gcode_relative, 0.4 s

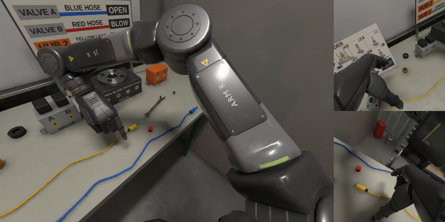R 464 -77 78, 3 -14 -99, -98 -22 0, 72, tips 15 -12 123, 15 106 124, 6 44 74, -10 40 66, -22 39 60. L 413 302 240, 5 -31 -95, -99 -17 0, 96, tips 15 12 123, 21 -106 124, 4 -106 125, -13 -107 122, -28 -104 102. Base. Head -33 36. Camera 157 -45 435, 56 -44 -70, -54 -84 10

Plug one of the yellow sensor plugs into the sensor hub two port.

T1 G91 G1 X8.3 Y-19.3 Z15.3 A-6.7 B-1.7 C2.3 S71.5
